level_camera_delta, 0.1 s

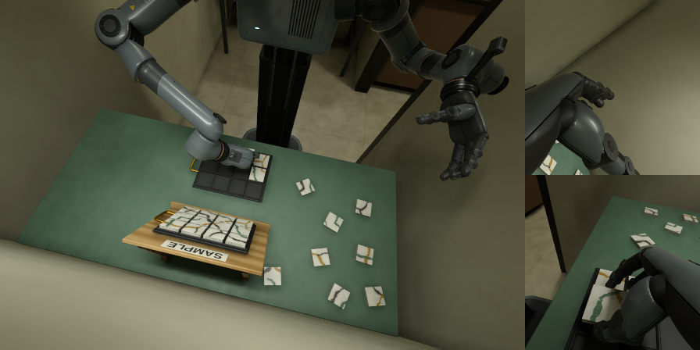R -20 770 436, 11 89 45, 94 6 -33, 31, tips 17 13 124, 26 76 125, 6 45 63, -14 43 56. L 356 378 246, -83 2 -56, -55 -24 80, 96, tips 17 13 122, 29 -106 123, 6 -107 125, -18 -107 121. Base. Camera 825, 5 91 42, 100 -5 0

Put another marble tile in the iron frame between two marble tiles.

R501511501491501497485t502511499i499489498m500500501r500500500 L500500500 B500500500
